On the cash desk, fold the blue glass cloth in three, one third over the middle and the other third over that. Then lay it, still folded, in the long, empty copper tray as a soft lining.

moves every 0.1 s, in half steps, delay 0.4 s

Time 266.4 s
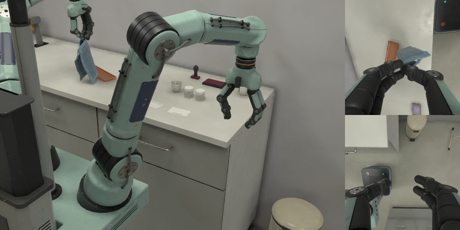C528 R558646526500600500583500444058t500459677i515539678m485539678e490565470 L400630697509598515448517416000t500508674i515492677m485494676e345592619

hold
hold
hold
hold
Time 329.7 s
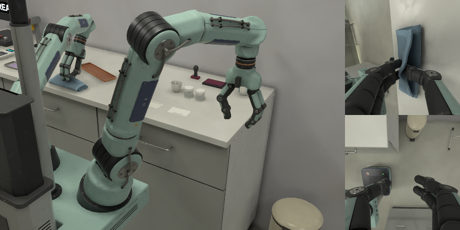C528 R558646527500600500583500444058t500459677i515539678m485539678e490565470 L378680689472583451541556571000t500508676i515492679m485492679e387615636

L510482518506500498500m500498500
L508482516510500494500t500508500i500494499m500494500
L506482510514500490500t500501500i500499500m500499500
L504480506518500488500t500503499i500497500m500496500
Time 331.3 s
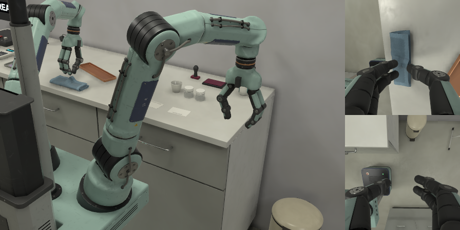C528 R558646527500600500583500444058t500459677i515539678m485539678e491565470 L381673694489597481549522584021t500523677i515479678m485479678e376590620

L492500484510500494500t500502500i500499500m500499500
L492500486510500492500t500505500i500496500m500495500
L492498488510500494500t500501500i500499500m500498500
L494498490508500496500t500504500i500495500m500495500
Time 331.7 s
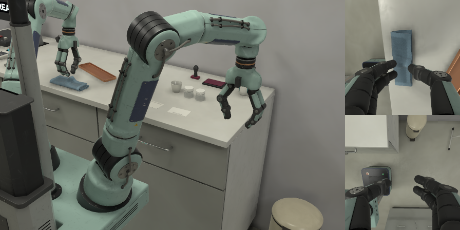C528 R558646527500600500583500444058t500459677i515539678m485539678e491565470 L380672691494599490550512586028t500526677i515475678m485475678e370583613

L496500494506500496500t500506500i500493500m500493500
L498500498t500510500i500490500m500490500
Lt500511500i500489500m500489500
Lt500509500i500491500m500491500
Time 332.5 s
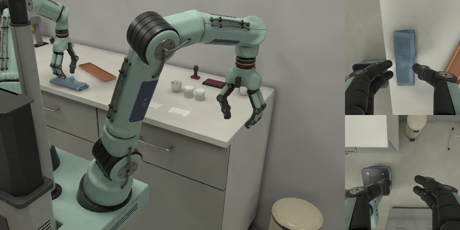C528 R558646527500600500583500444058t500459677i515539678m485539678e490565470 L378672687500600500550500586053t500538677i515463678m485463678e363576604

L502508502
L502512502t500501500i500499500m500499500
L502514502t500503500i500497500m500497500
L502514502t500502500i500499500m500499500
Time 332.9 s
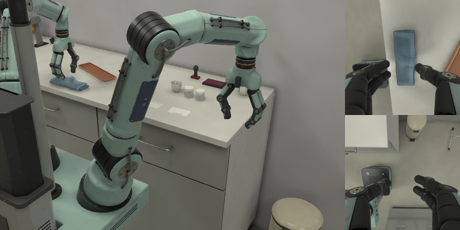C528 R558646527500600500583500444058t500459677i515539678m485539678e490565470 L378672687500600500550500586063t500543677i515458678m485458678e363576604

L502512502t500504500i500496500m500496500
L502512502500502500500t500502500i500498500m500499500
L502514502t500505500i500495500m500496500
L502516502t500501500i500499500m500499500
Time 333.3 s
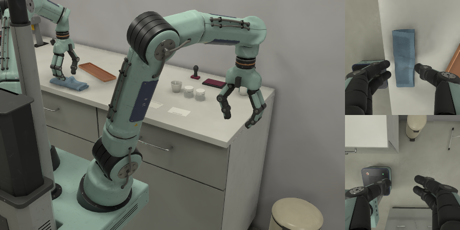C528 R558646527500600500583500444058t500459677i515539678m485539678e490565470 L378675688500600500550500586062t500543677i515459678m485458678e363577605

L502520502t500504500i500496500m500495500
L500522502t500503500i500496500
L500526500
L500528500i500498500
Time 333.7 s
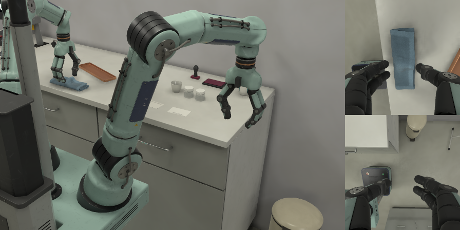C528 R558646527500600500583500444058t500459677i515539678m485539678e490565470 L379678688500600500551500586068t500546677i515456678m485456678e364578606

L500522500t500501500
L500514500
hold
hold
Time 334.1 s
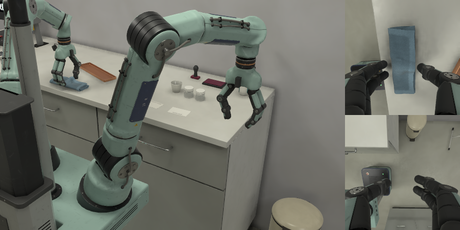C528 R558646527500600500583500444058t500459677i515539678m485539678e490565470 L379682689500600500551500586075t500550677i515452678m485452678e365579608

Lt500498500i500502500m500502500
Lt500495500i500505500m500505500
hold
L500500500t500495500i500505500m500505500
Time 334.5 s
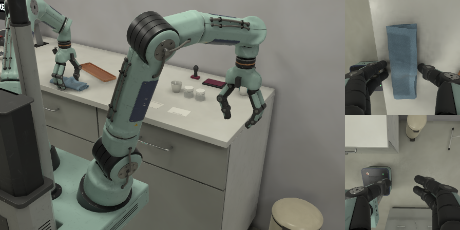C528 R558646527500600500583500444058t500459677i515539678m485539678e490565470 L379686689500600500551500586076t500550677i515451678m485451678e365580609

Lt500495500i500505500m500505500
Lt500495500i500505500m500505500
Lt500495500i500505500m500505500
Lt500495500i500505500m500505500
Lt500495500i500505500m500505500
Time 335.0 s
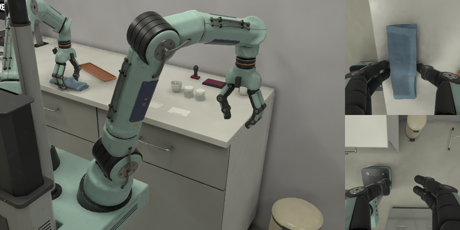C528 R558646527500600500583500444058t500459677i515539678m485539678e490565470 L379686689500600500551500586067t500546677i515456678m485456678e365580609

Lt500495500i500505500m500505500
Lt500495500i500505500m500505500
Lt500494500i500505500m500505500
Lt500494500i500505500m500505500
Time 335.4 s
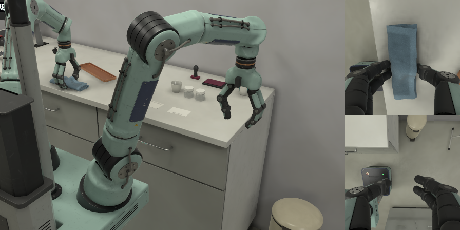C528 R558646527500600500583500444058t500459677i515539678m485539678e490565470 L379686689500600500551500586058t500541677i515460678m485460678e365580609

Lt500494500i500505500m500505500
Lt500494500i500505500m500505500
Lt500494500i500505500m500505500
Lt500494500i500505500m500505500
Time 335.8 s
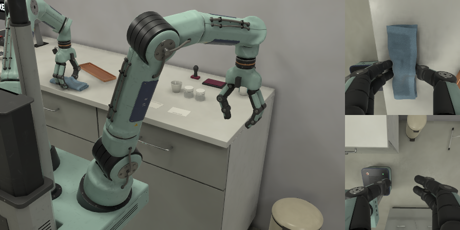C528 R558646527500600500583500444058t500459677i515539678m485539678e490565470 L379686689500600500551500586045t500534677i515467678m485466678e365580609

Lt500494500i500505500m500505500
Lt500494500i500505500m500505500
Lt500494500i500505500m500505500
Lt500494500i500505500m500506500
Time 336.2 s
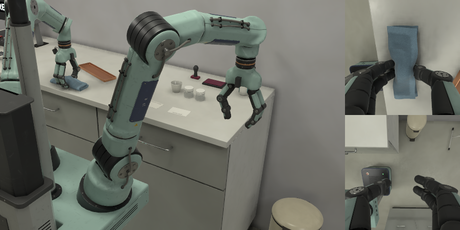C528 R558646527500600500583500444058t500459677i515539678m485539678e490565470 L379686689500600500551500586033t500527677i515472678m485471678e365580609

Lt500494500i500505500m500506500
Lt500494500i500505500m500506500
Lt500493500i500506500m500506500
Lt500493499i500506499m500506499
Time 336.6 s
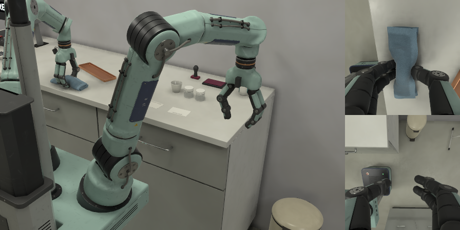C528 R558646527500600500583500444058t500459677i515539678m485539678e490565470 L379686689500600500551500586021t500521677i515477678m485477678e365579609

Lt500492498i500506499m500507499
Lt500497498i500507499m500507499
Lm500507499
Lt500495498i500502499m500503499
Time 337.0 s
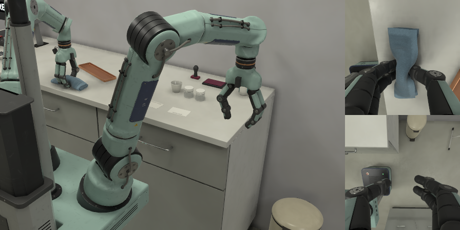C528 R558646527500600500583500444058t500459677i515539678m485539678e490565470 L379685689500600500551500586012t500516678i515482679m485482679e365579609

Lt500491497i500504498m500505498
Lt500487495i500507497m500508496
Lt500485495i500509497m500510496
hold
Lt500487495
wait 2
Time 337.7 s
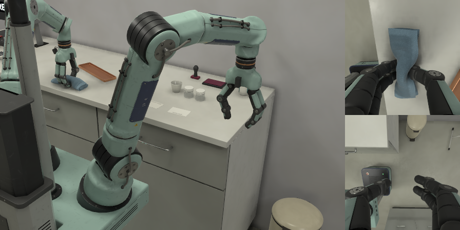C528 R558646527500600500583500444058t500459677i515539678m485539678e490565470 L379685689500600500551500586007t500514677i515485678m485485679e365579609

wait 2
L500496500
L500490500
L500476500
L502462502e492496492
L506450506e494496494
L514446512
L524446522500502500500
L532450534500506500500
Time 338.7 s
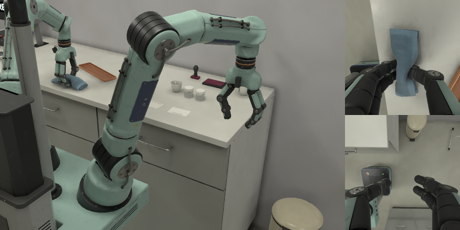C528 R558646527500600500583500444058t500459677i515539678m485539678e490565470 L379683689500600500551500586007t500514678i515485679m485485679e365579608

L538462550502512498500
L539474564504518496500
L537488572508522494500
L535496578510526492500
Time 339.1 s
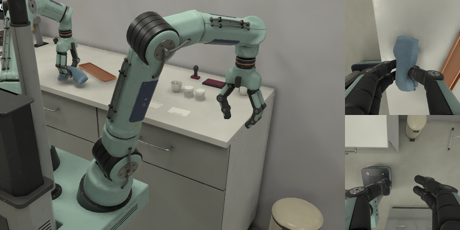C528 R558646527500600500583500444058t500459677i515539678m485539678e490565470 L382672691500600500551500586007t500514678i515485679m485485679e365578607

L533502580510528492500
L537504578508526492500
L539508570508520492500
L541510558506514494500
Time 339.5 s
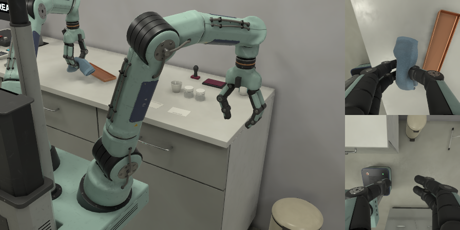C528 R558646527500600500583500444058t500459677i515539678m485539678e490565470 L390666704503600503561496579006t500514678i515485679m485485679e371585615

L538510544506508496500
L534510532
L524508520502500498500
L514506512
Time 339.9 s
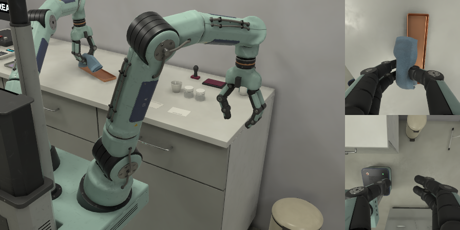C528 R558646527500600500583500444058t500459677i515539678m485539678e490565470 L397667720509599507574489566006t500514678i515485679m485486678e376599628

L506502506
hold
L500498500
hold
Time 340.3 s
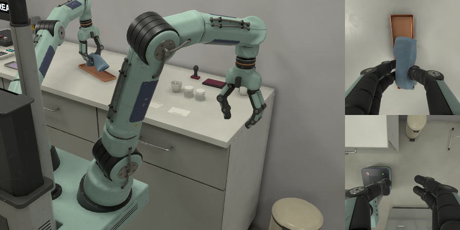C528 R558646527500600500583500444058t500459677i515539678m485539678e490565470 L404669727511599509576486563006t500514678i515485678m485486678e381610635

hold
hold
hold
L500500500
L500504500
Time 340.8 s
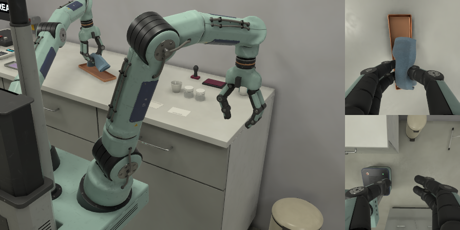C528 R558646527500600500583500444058t500459677i515539678m485539678e490565470 L405669728511599509576486563006t500514678i515485678m485486678e381612635

L498510500
L496520500498500502500
L496528502498500504500
L498534502498500504500
L498532500498500504500
L500528500
L502522502
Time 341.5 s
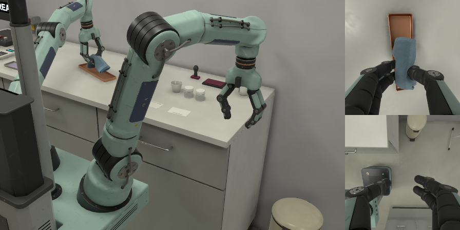C528 R558646526500600500583500444058t500459677i515539678m485539678e490565470 L405671728511599509576486564006t500514678i515485678m485486678e381612635

L504516504
L504512504
L504508504
L504506502
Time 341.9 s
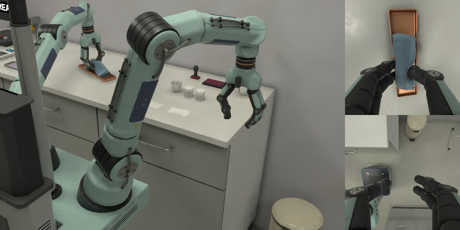C528 R558646527500600500583500444058t500459677i515539678m485539678e490565470 L404678728508599507576489564006t500514678i515485679m485486678e382614636

hold
hold
hold
Li500508497
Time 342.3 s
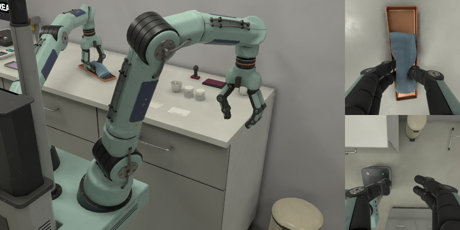C528 R558646527500600500583500444058t500459677i515539678m485539678e490565470 L405681729508599507576489564006t500514678i515485679m485486678e382616637

Lt500491496i500507498m500507498
Lt500497498i500504499m500503499
Lt500503499i500500499m500499500
Lt500503499
Li500499499m500499499
Lt500500499
L500498502t500502499i500497500m500497499
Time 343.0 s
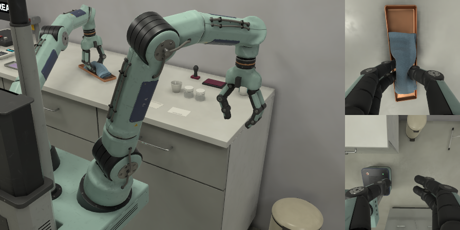C528 R558646527500600500583500444058t500459677i515539678m485539678e490565470 L405681729508599507576489564006t500514678i515485679m485486679e383616637

Li500497500
Lt500502499m500497500
Lt500503499i500498500m500497500
Lt500503500i500498500
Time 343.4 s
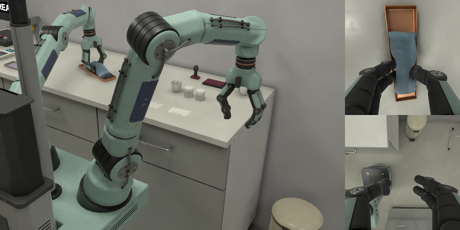C528 R558646527500600500583500444058t500459677i515539678m485539678e490565470 L405681729508599507576489564012t500518677i515484678m485484678e383616637

Li500497500m500498500
Lt500503501i500497500m500497500
Li500497500
Lt500504500i500496500m500495500
L500498500t500503500
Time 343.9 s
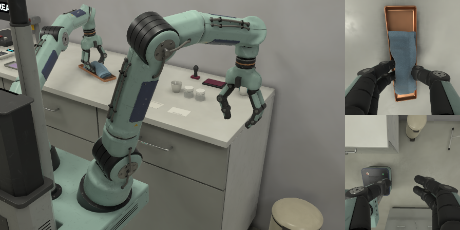C528 R558646527500600500583500444058t500459677i515539678m485539678e490565470 L405681730508599507576489564021t500523676i515480678m485479678e383617637

hold
Lt500501500i500498500
Lt500503500i500497500m500497500
hold
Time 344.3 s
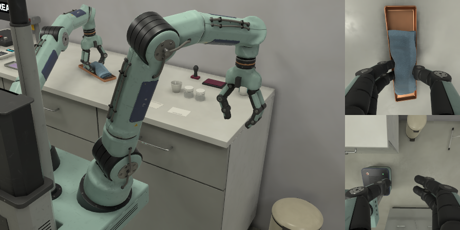C528 R558646527500600500583500444058t500459677i515539678m485539678e490565470 L405681730508599507576489564028t500526677i515476678m485476678e383616637

Lm500498500
Li500498500m500499500
Lt500503500i500497500m500497500
L502500500
Lm500498500
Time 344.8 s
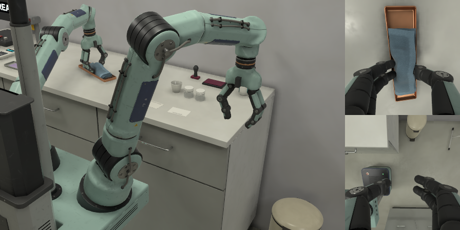C528 R558646527500600500583500444058t500459677i515539678m485539678e490565470 L405681730508599507576489564033t500529677i515473678m485473678e383617637

Li500499500m500499500
L500498500t500503500i500497500m500497500
hold
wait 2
L500498500t500503500i500497500m500497500
